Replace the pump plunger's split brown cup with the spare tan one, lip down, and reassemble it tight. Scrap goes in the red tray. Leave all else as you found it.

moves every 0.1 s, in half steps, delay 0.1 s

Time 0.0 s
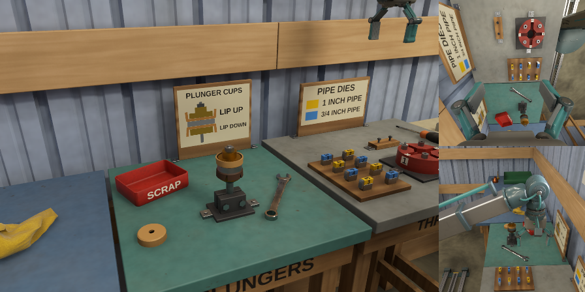C522 R605519463500600500536500407096e613472441

hold
R483502489500508500500
R458504469500520500500
R425508447500532500500
R402510430500542500500
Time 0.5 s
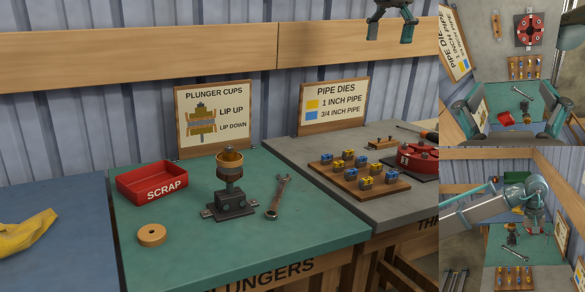C522 R599520459500600500528500404096e608473438

R390512421500550500500
R384512418500552500500
R382512414500554500500
R380512415500554500500
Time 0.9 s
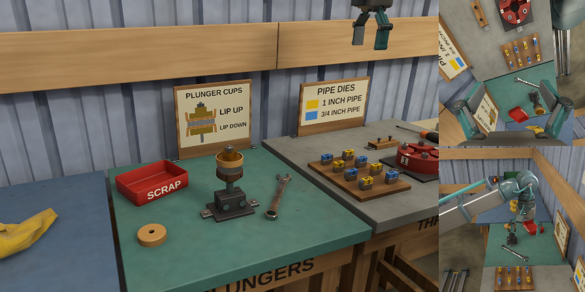C522 R583522448501600500504500400096e596474429

R380514415498554501500
R380514415499554503500
R380514415499554503500
R382512414501554502500
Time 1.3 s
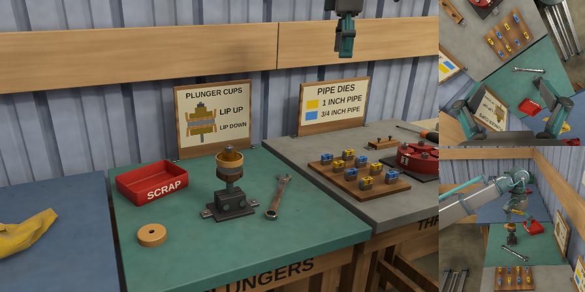C522 R564524434500600500474500404096e580476417

R382512414500554500500
R380512415500554500500
R380514415498554501500
R380514415498554501500
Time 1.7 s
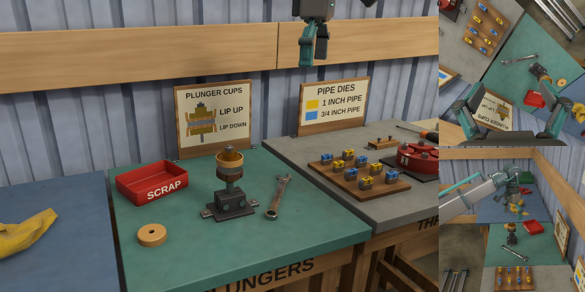C522 R545526421501600501446501416096e563478405

R382512414498554501500
R380512415499554503500
R380512415501554502500
R380514415501554502500
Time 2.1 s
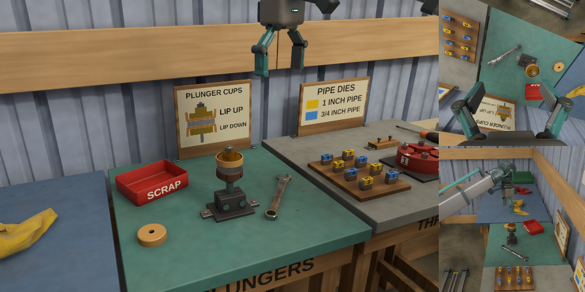C522 R523528405500600500421500439096e542480391

R390512421500550500500
R404510430498544501500
R431506449498532501500
R459504470
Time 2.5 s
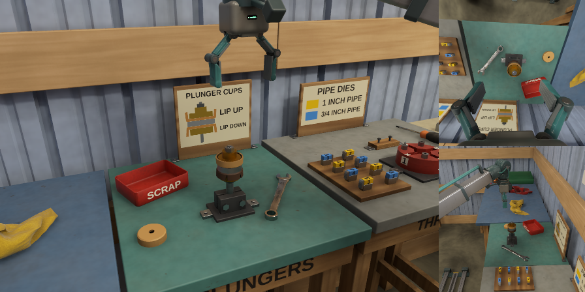C522 R507530393501600500408501460096e527481381

hold
hold
hold
hold
R512518518500514500500
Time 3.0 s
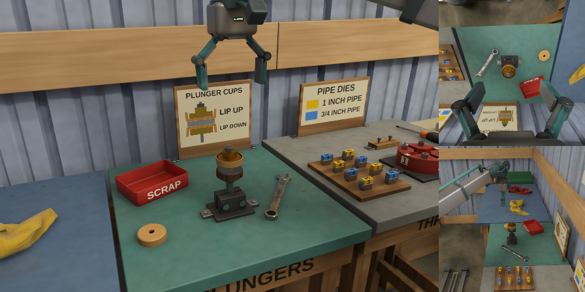C522 R504530392500600500407500464096e525481380

R527538540500526500500
R542560564500540500500
R551572577500550500500
R554578582500554500500
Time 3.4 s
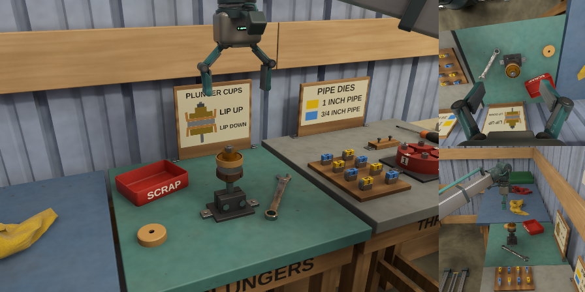C522 R508535397500600500403500474096e528485384

R555580584500554500500
R551572577500550500500
R542560564500542500500
R528538542502528499500
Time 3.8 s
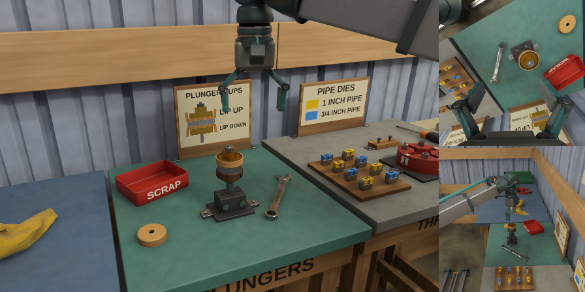C522 R516548410500600499400500504096e536496396

R514520522
hold
hold
hold
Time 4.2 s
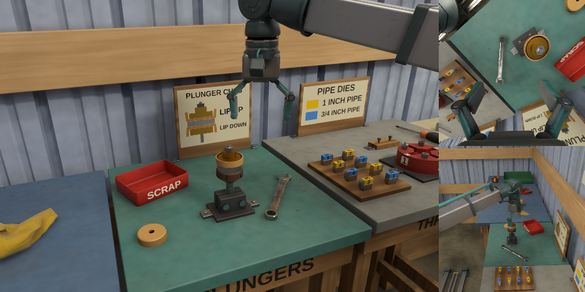C522 R520552415500600500401500516096e539501400

hold
R511524503500504500460
R523550508500508500460
R535580515500514500460
R543598520500516500500
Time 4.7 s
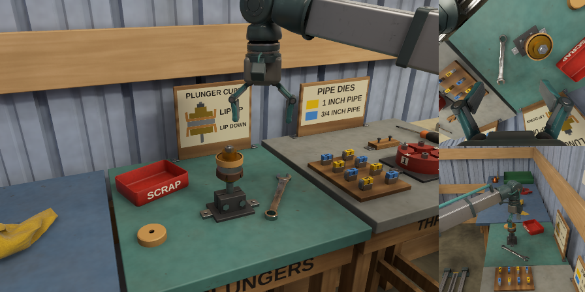C522 R521555416500600500402500518096e540503400

R548608521500518500460
R550612520501520502460
R541610516501518502473
R532606512500514500500
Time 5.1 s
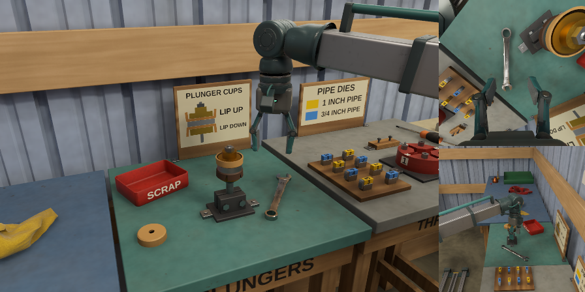C522 R529574419500600500404500529053e549522403

R521592509
R512574505
R505546502
hold
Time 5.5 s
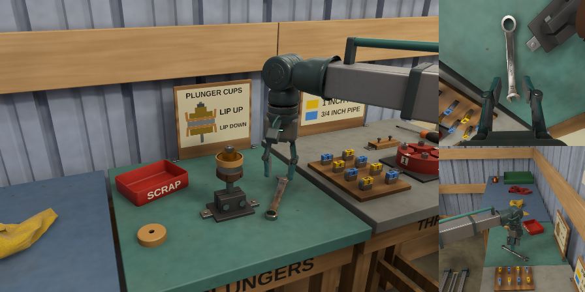C522 R533589421500600500406500533040e551533404

hold
hold
hold
R500524504
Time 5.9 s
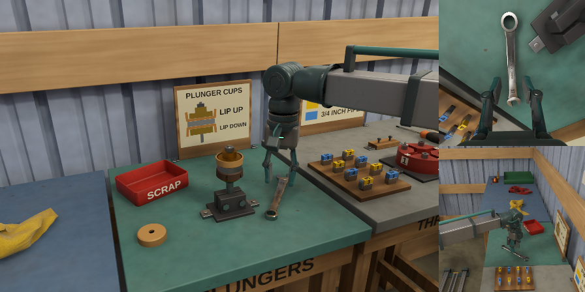C522 R533591421500600500406500533040e551534404

R502546508
R502558508
R503552505
R502536504
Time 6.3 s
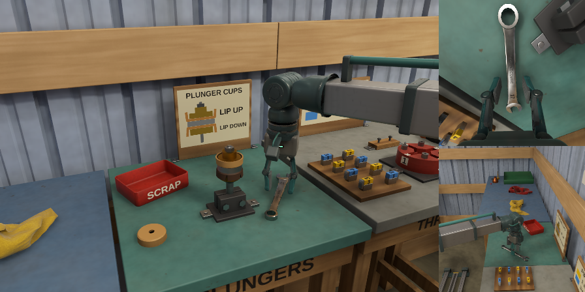C522 R533598422500600500406500533040e551540405

hold
R501516502500500500490
R501516502500500500490
R501516502500500500490
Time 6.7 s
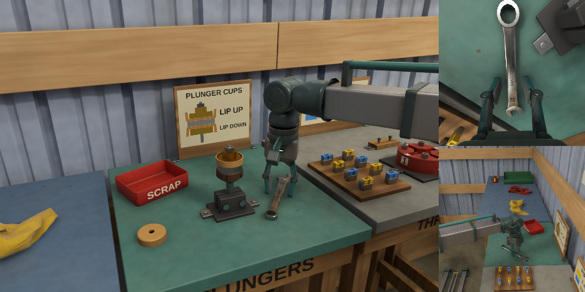C522 R533599422500600500406500533041e552541405

hold
R496516502500500500490
R496516502500500500490
R496516502500500500490
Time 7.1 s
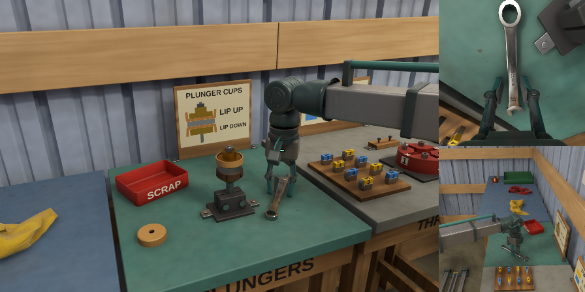C522 R534598422500600500406500533032e552541405

R496516502500500500490
R499518503500500500490
R499518503500500500490
R498518501500500500481
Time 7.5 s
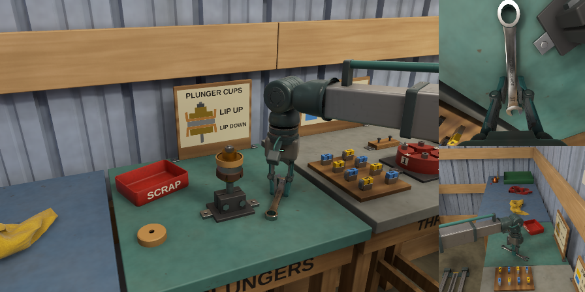C522 R534598422500600500406500533018e552541405

hold
hold
hold
R498486501
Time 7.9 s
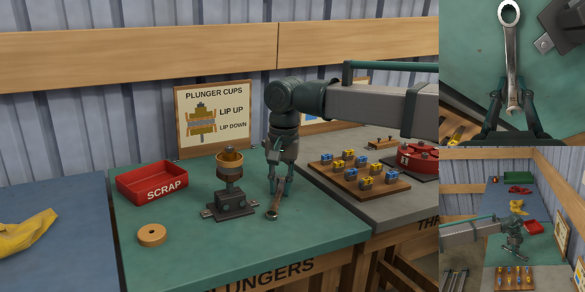C522 R534598422500600500406500533017e552541405

R497454499
R493414492
R492382477500496500500
R480378456500488500500
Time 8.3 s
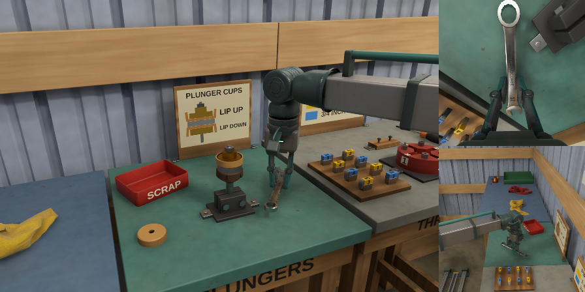C522 R533590421500600500406500533017e551536405

R471386436500480500500
R465394419500476500500
R461402409500474500500
R459408404500474500500
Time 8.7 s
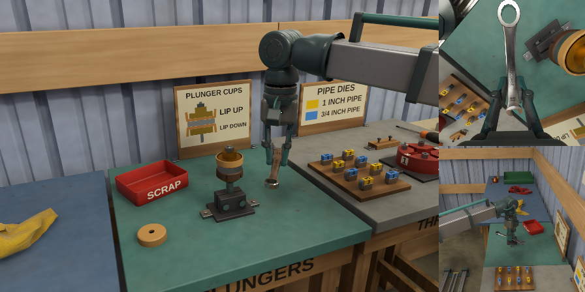C522 R528572411500600500403500523017e548519397

R457416398500474500500
R455428393500472500500
R452444385497472499500
R448462380498472501500
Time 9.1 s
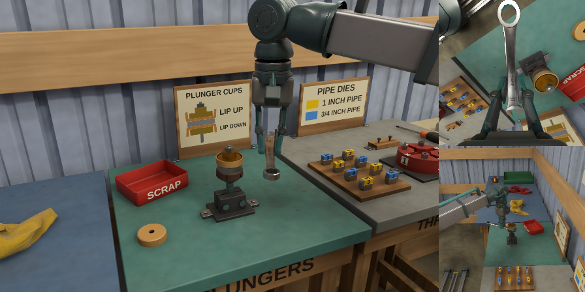C522 R521559394500600501400500508017e543507382

R449482382498474501500
R450504409500478500500
R454524441500482500500
R463536479
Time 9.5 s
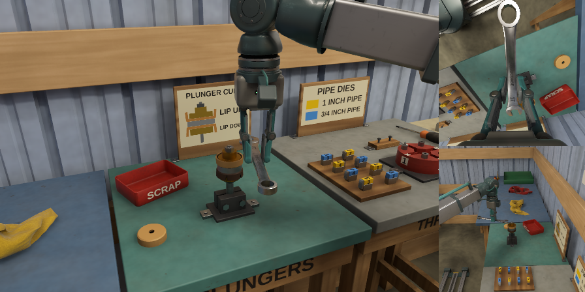C522 R513556377500600501400500494017e536504367

R475536505
R486526512
hold
hold
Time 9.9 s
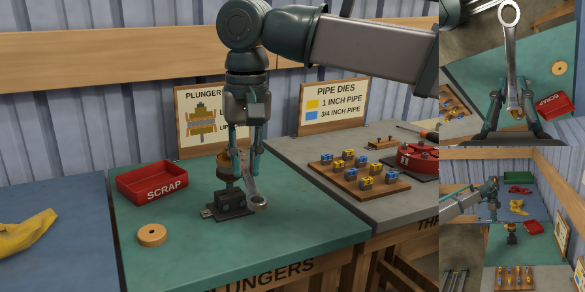C522 R509561377500600500400500491017e531508365

hold
hold
R495500512
R492500523
R490500531
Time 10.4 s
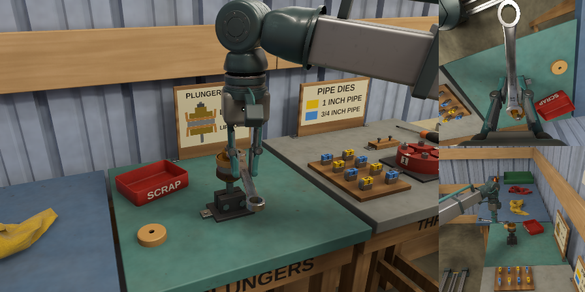C522 R509562378500600500400500491017e531509366

R490500528
R491500525
R492500523
R495500516
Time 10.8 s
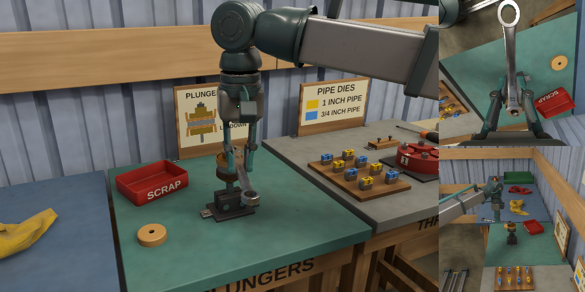C522 R507562382500600500400500490017e529509370

hold
hold
hold
R505500502500492500500
R513500502500484500500
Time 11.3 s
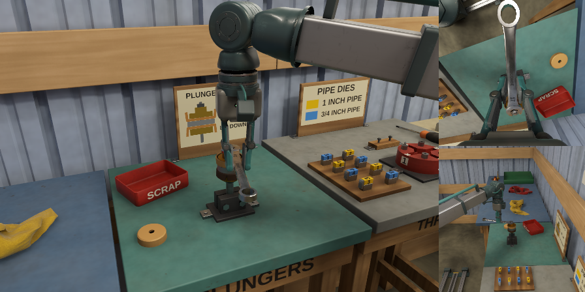C522 R506562384500600500401500490017e528509372

R521500505500472500500
R527498508500464500500
R531498510499460498500
R532498512499458498500
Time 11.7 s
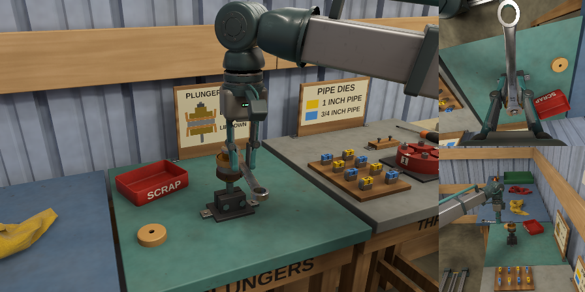C522 R509562384500600500403500478017e531509372

R531498515500456500500
R529500516500456500500
R528500519500456500500
R526500518500460500500
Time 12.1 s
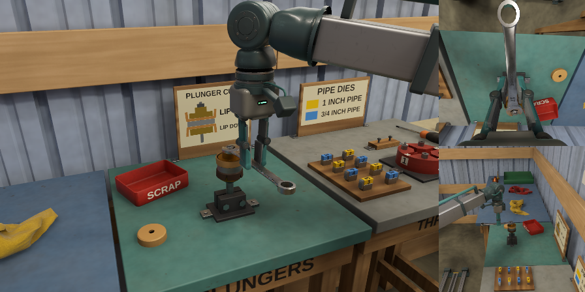C522 R514562387500600500413500451017e537509375

R519500514502472499500
hold
hold
hold
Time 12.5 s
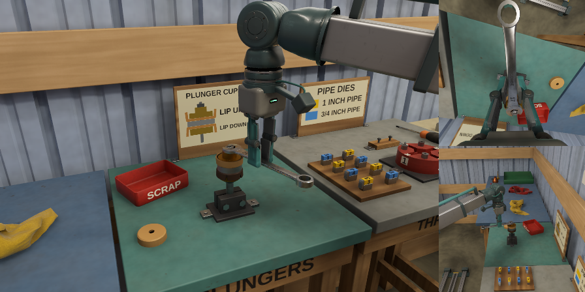C522 R517562389500600500421500439017e539509376

hold
R500498500499504498500
R501498497
R507498492500506500500
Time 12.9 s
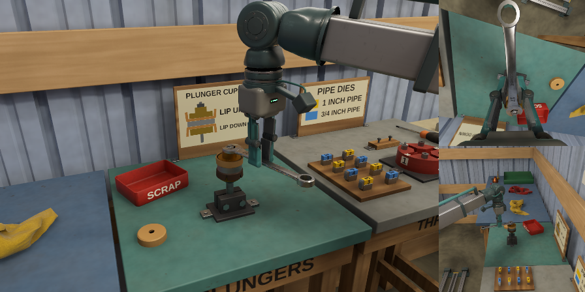C522 R517562389500600500421500438017e538509376

R516500487500504500500
R527500478
R537494473
R543472474500502500500
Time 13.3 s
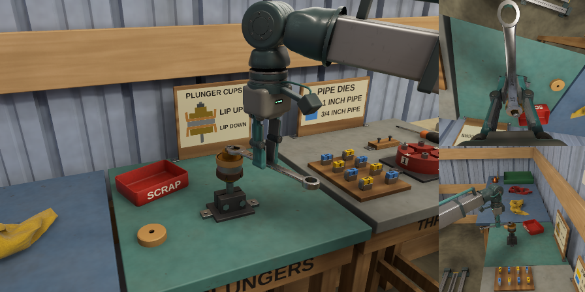C522 R521562386500600500420500440017e542509373

R541452484500506500500
R536454519500522500500
R530472559500542500500
R523498588500558500500
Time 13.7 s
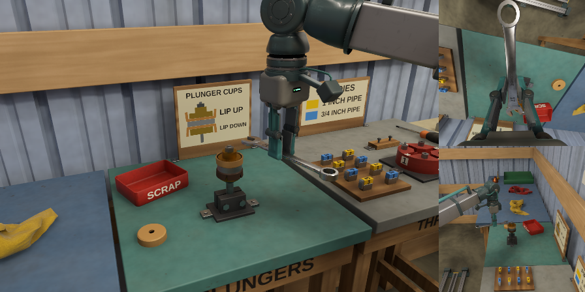C522 R527556387500600500415500448017e548504374

R520520599500564500500
R517542598500566500500
R515558594500566500500
R514574588500566500500
